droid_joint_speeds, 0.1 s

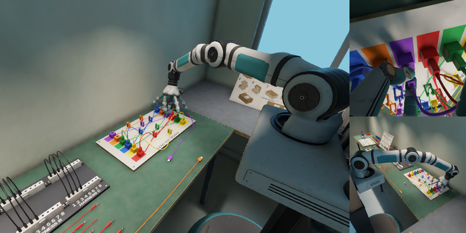R joints 31 82 38 15 77 -148, 657 -276 811, -11 37 -92, -34 86 38, 82, tips 0 3 140, 111 -36 130, 69 95 129, -11 24 154, -112 -36 129. Torso joints 735. Base. Camera 162 532 1367, 41 -74 -54, -85 -52 7

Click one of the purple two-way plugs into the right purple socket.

[0.00, 0.00, 0.00, 0.00, 0.00, 0.00, 0.58, 0.000, 0.000, 0.000, 0.000, 0.000, 0.000, 0.000, 0.000, 0.000, 0.000, 0.000, 0.000, 0.000, 0.000, 0.000, 0.000, 0.000, 0.000, 0.00]
